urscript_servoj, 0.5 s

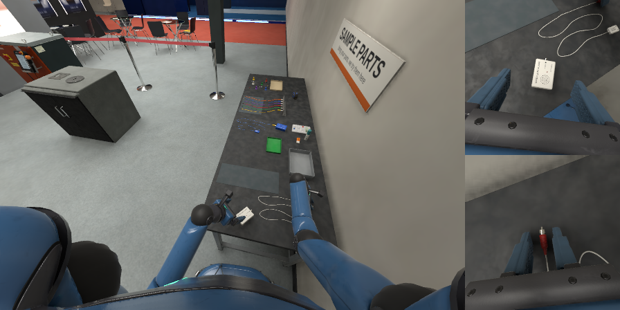R joints 6 21 61 -35 -89 -78, 515 -392 818, -16 -56 -82, -96 27 0, 32. L joints -23 -20 131 15 -74 157, 382 27 964, 44 -46 -77, -72 -69 0, 94. Torso joints 745. Base. Camera 107 9 1667, 65 7 -76, 11 -99 0
servoj([0.1105, 0.3635, 1.0626, -0.6054, -1.5455, -1.3572]) # right
rq_move(168) # right
servoj([-0.3969, -0.3493, 2.2909, 0.2682, -1.2985, 2.7486]) # left
rq_move(0) # left
set_torso([0.745])
set_base([0.000, 0.000, 0.0000])

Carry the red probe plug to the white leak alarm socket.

servoj([0.1129, 0.3623, 1.0654, -0.6006, -1.5431, -1.3668]) # right
rq_move(254) # right
set_base([0.000, 0.000, 0.0003])
